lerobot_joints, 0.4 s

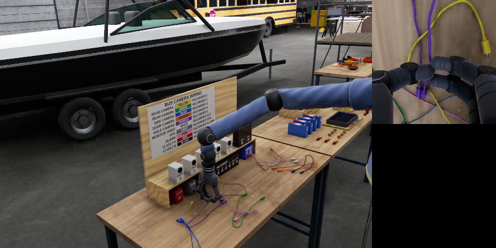R joints 76 35 -95 79 -74 -9 161, 844 -256 49, 0 1 -100, 88 -47 0, 0, tips 0 -11 159, 15 5 160, -15 4 160. Torso joints 907. Base. Camera 553 1134 1012, 26 -90 -35, -97 -26 -5
{"j1.pos": 75.6, "j2.pos": 35.3, "j3.pos": -95.2, "j4.pos": 78.7, "j5.pos": -74.1, "j6.pos": -8.8, "j7.pos": 161.0, "grip.pos": 0, "thumb_x.pos": 0.0, "thumb_y.pos": -10.9, "thumb_z.pos": 158.9, "index_x.pos": 15.2, "index_y.pos": 4.7, "index_z.pos": 160.1, "middle_x.pos": -15.2, "middle_y.pos": 4.0, "middle_z.pos": 159.8, "t1.pos": 906.7, "forward.pos": 0.0, "left.pos": 0.0, "turn_left.pos": 0.0}

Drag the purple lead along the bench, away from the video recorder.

{"j1.pos": 75.8, "j2.pos": 35.2, "j3.pos": -95.2, "j4.pos": 78.6, "j5.pos": -74.4, "j6.pos": -8.6, "j7.pos": 161.0, "grip.pos": 0, "thumb_x.pos": 0.0, "thumb_y.pos": -8.4, "thumb_z.pos": 156.5, "index_x.pos": 15.2, "index_y.pos": 2.2, "index_z.pos": 158.8, "middle_x.pos": -15.2, "middle_y.pos": 1.7, "middle_z.pos": 158.6, "t1.pos": 906.6, "forward.pos": 0.0, "left.pos": 0.0, "turn_left.pos": 0.0}
